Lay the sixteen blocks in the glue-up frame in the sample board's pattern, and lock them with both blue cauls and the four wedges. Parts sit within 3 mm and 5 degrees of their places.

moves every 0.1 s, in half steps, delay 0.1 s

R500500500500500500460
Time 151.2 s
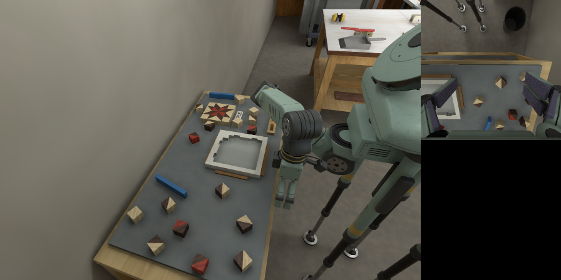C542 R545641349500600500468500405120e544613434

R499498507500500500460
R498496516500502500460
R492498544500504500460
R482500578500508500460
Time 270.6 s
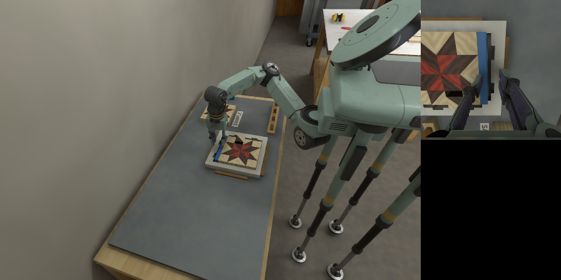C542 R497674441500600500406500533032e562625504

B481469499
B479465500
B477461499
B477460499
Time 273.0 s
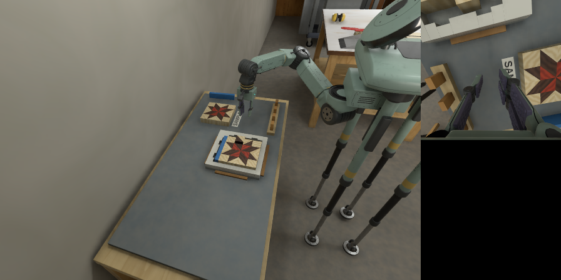C542 R533672494500600499418500557032e609624542

R451500636503566501500
R450500643503568501500
R451502641503568501500
R449504641503570501500
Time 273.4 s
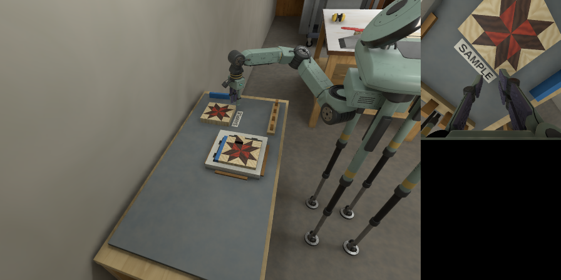C542 R523672523500600499455501589032e611624543

R448510639503570501500
R451518634503568501500
R453526629503562501500
R458528614503556501500
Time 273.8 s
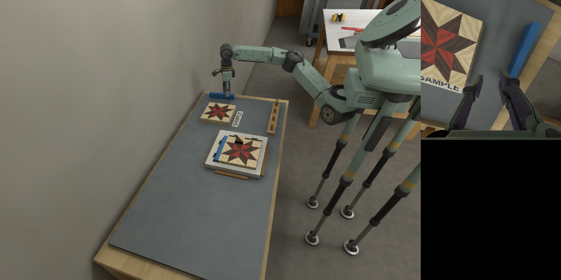C542 R512674553500600499504501600032e602627540

R470522577503538501500
R484512541503520501500
R491506516503508501500
R495502504503502501500
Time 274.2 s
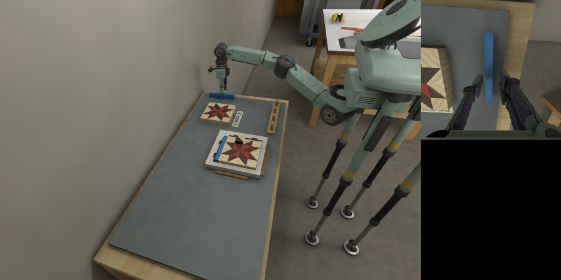C542 R507678567501600499528501596032e590633536

hold
hold
R497508493
R496516489
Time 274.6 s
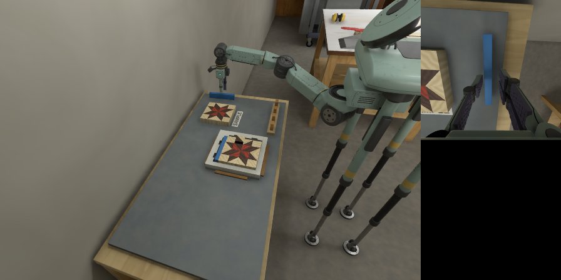C542 R507678567500600500528500596032e590633536

R497520493
R499516498501500502496
R500516500
R499514498500500500478
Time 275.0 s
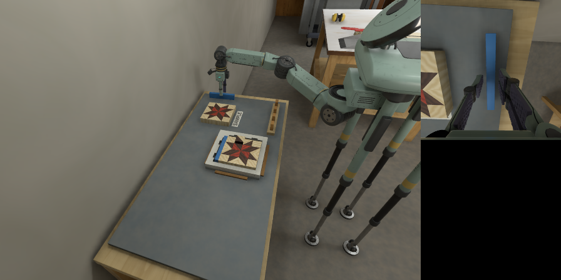C542 R506682566499600501528500596029e591634537

hold
R500500500
hold
hold
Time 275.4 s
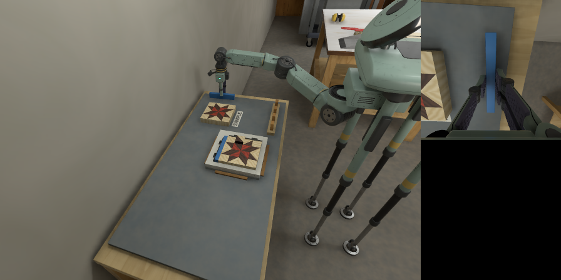C542 R506683566500600501528500596018e591635537

hold
R502472488
R505444470
R514418432
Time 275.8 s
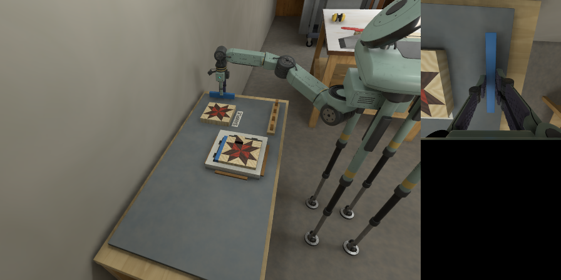C542 R506682565500600500528500596017e592634537

R524416398500502500500
R530440371
R533476357497502499500
R532498355e529488508
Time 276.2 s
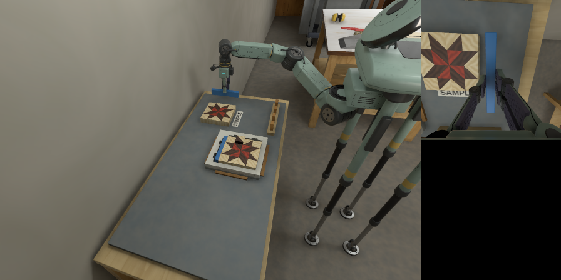C542 R512666542499600502529498596017e600623537

R533500353497502499500e516500507
R533500353e504496500
R533500353497502499500e487508499
R532500349e474510493
